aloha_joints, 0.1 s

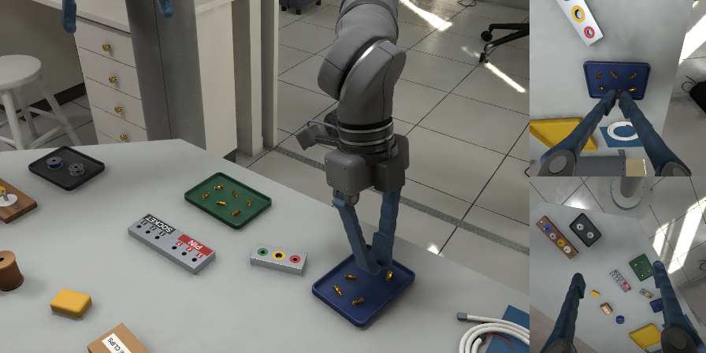R joints 103 38 -83 121 -114 120 -143, 400 -115 1089, 0 0 -100, -12 99 0, 124. L joints 77 8 -81 39 91 -89 75, 756 134 855, 23 7 -97, -28 96 0, 5. Camera 1165 -157 1340, -76 26 -59, 33 95 0
[1.338, 0.134, -1.405, 0.676, 1.596, -1.558, 1.308, 0.04, 1.797, 0.657, -1.454, 2.109, -1.995, 2.090, -2.495, 1.00]

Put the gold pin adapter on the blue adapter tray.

[1.335, 0.133, -1.407, 0.673, 1.591, -1.552, 1.307, 0.05, 1.796, 0.657, -1.454, 2.109, -1.995, 2.090, -2.495, 1.00]
